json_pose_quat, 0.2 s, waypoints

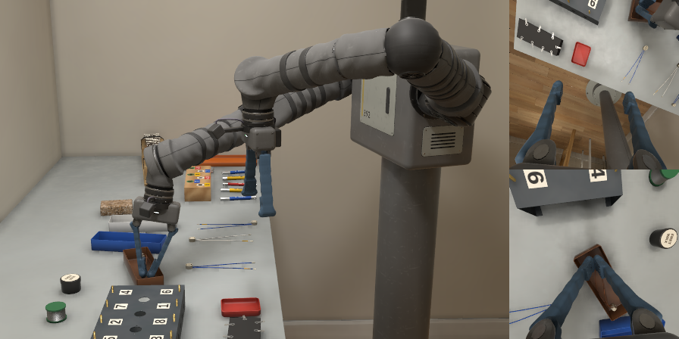R 694 85 832, 20 10 -97, 95 -27 17, 0. L 476 207 1015, 0 0 -100, -4 -100 0, 124. Camera 898 1521 1475, -29 -92 -27, -95 30 0
{"right": {"position": [0.694, 0.085, 0.832], "rotation": [0.021, 0.790, 0.603, 0.111], "gripper": 0.000}, "left": {"position": [0.476, 0.207, 1.015], "rotation": [0.000, 1.000, -0.021, 0.000], "gripper": 0.124}}

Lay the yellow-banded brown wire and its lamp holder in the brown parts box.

{"right": {"rotation": [0.020, 0.791, 0.602, 0.111]}}
